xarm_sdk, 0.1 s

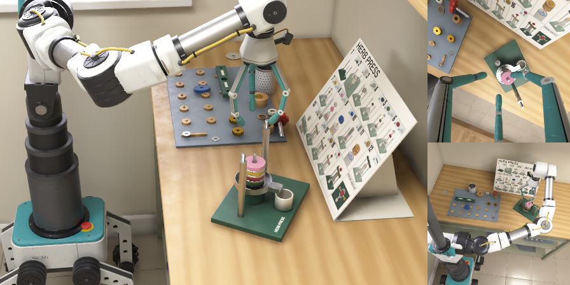R 539 -497 216, 0 0 -100, 0 -100 0, 62, tips 0 -38 199, 33 19 200, -32 19 199. Base. Camera 272 -1814 1025, 11 83 -55, 99 -12 2
arm.set_servo_cartesian([538.8, -497.2, 216.0, 179.9, -0.2, 0.0])
arm.set_gripper_position(304)
arm.move_thumb(0.0, -37.8, 199.4)
arm.move_index(32.8, 18.7, 199.7)
arm.move_middle(-32.2, 18.9, 199.5)
base.move(0.0, 0.0, 0.0)

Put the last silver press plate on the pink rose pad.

arm.set_servo_cartesian([544.1, -428.5, 217.5, 179.9, 0.0, 0.0])
arm.set_gripper_position(306)
arm.move_thumb(0.0, -38.0, 199.4)
arm.move_index(33.1, 19.0, 199.7)
arm.move_middle(-32.5, 19.1, 199.5)
base.move(0.0, 0.1, 0.0)
